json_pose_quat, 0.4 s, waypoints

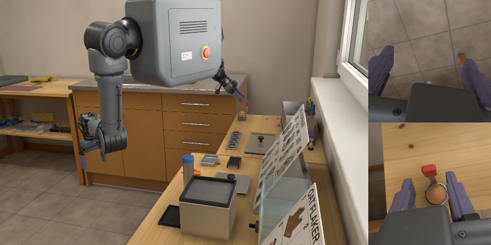R 233 -797 138, -64 -30 -71, -42 91 0, 44. L 450 111 -13, 0 0 -100, 0 -100 0, 94. Base. Camera -784 802 613, 65 -69 -31, -74 -68 -4
{"right": {"position": [0.233, -0.797, 0.138], "rotation": [0.374, 0.196, -0.903, 0.084], "gripper": 0.044}, "left": {"position": [0.450, 0.111, -0.013], "rotation": [0.000, 1.000, 0.000, 0.000], "gripper": 0.094}, "base": [0.000, 0.000, 0.000]}

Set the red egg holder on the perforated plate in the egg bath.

{"right": {"position": [0.210, -0.807, 0.110], "rotation": [0.372, 0.201, -0.902, 0.086]}}
